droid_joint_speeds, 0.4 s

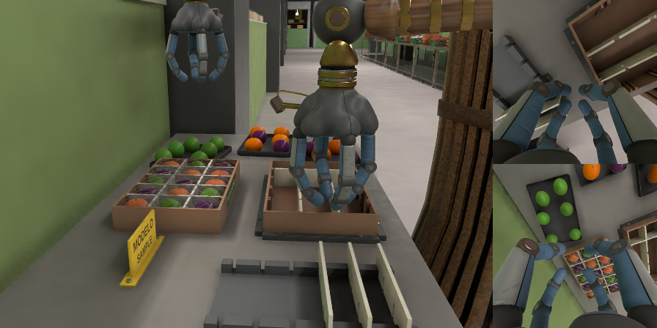R joints 48 78 -111 97 75 -71 -36, 666 -247 1079, 0 0 -100, 0 100 0, 56, tips 0 -38 179, 38 0 179, 0 38 179, -38 0 179. L joints 76 41 -107 99 40 -86 115, 550 311 927, -1 -1 -100, -12 -99 1, 26, tips 0 23 179, 23 0 179, 0 -22 178, -23 0 179. Torso joints 638. Camera 891 965 1195, -27 -92 -28, -96 28 0

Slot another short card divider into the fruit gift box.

[0.00, 0.00, 0.00, 0.00, 0.00, 0.00, 0.00, 0.71, 0.000, 0.000, 0.000, 0.000, 0.000, 0.000, 0.000, 0.000, 0.000, 0.000, 0.000, 0.000, 0.03, 0.01, 0.34, -0.32, 0.06, 0.02, 0.22, 0.86, 0.000, 0.000, 0.000, 0.003, 0.000, 0.000, 0.000, -0.003, 0.000, -0.003, 0.000, 0.000, 0.002]
